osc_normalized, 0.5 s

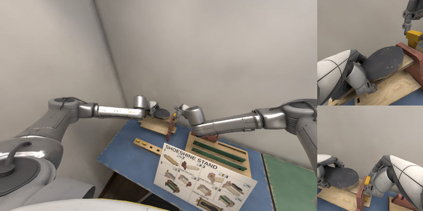R 618 -2 241, 10 46 -88, 98 -22 -1, 16, tips 15 28 134, 16 72 135, 7 48 68, -11 47 60. L 651 150 174, -3 -14 -99, -97 23 0, 52, tips 13 -17 134, 24 -85 135, 6 -85 135, -11 -85 131. Base. Camera 138 18 804, 69 14 -71, 20 -98 0

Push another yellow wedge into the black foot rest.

[0.000, 0.008, -0.066, -0.045, 0.008, 0.001, 1.00, 0.000, 0.000, 0.000, 0.000, 0.000, 0.000, 0.000, 0.000, 0.000, 0.000, 0.000, 0.000, 0.000, 0.000, 0.000, 0.000, 0.000, 0.000, 0.27, -0.006, 0.000, 0.000, 0.000, 0.000, 0.000, 0.000, 0.000, 0.000, 0.000, 0.000, 0.000, 0.000, 0.000, 0.000]
